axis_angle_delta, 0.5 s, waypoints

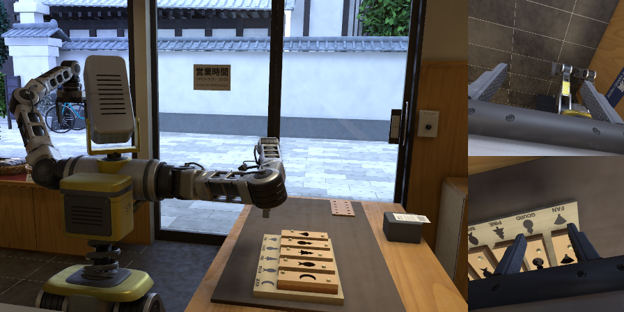R 186 -450 982, 1 -1 -100, 100 5 0, 61. L 432 377 1220, 0 0 -100, 0 -100 0, 110. Base. Camera -1086 -583 1403, 96 19 -19, 19 -98 2

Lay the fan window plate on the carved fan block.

right position: -0.2 0.4 0.1; rotation: 0.86 0.50 -0.11 0.4
left position: 0.0 0.0 0.0
base: 0.0 0.0 0.0
